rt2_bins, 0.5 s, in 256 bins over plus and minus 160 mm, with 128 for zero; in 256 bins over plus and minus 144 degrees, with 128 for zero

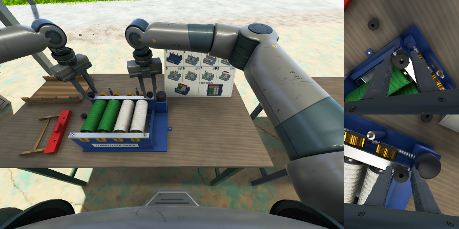R 583 109 144, 0 0 -100, 22 -97 0, 37. L 582 394 144, 0 0 -100, 89 -46 0, 37. Base. Head 0 52. Camera 131 3 567, 61 0 -79, 0 -100 0

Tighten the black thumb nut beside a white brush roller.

0 128 128 128 128 128 142 182 128 128 129 128 128 128 182 128 128 128 128 128
